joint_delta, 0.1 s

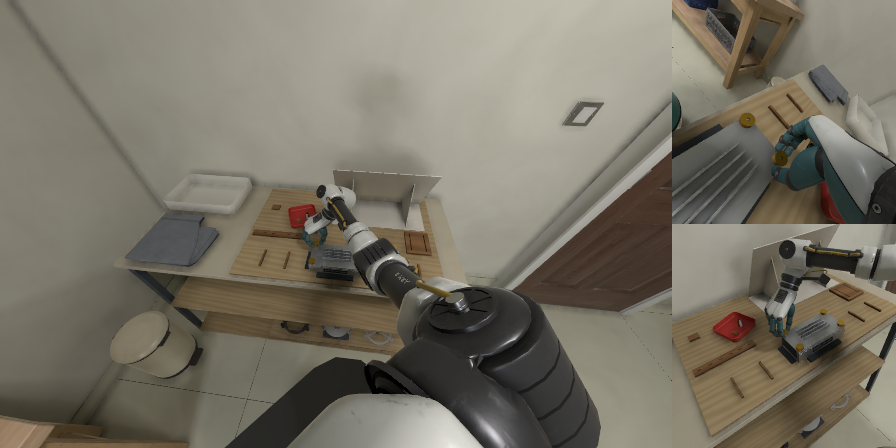R joints 39 23 51 54 -83 -77, 544 -351 79, 0 0 -100, 48 88 0, 20, tips 15 29 125, 24 64 126, 6 65 126, -10 40 66, -21 39 60. Torso joints 456. Base. Head -39 45. Camera 55 -56 760, 54 -44 -71, -63 -78 0

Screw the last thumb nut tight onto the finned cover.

R471503546500521560482t502517495i499493498m500493498r500500498l500500498 B500500500
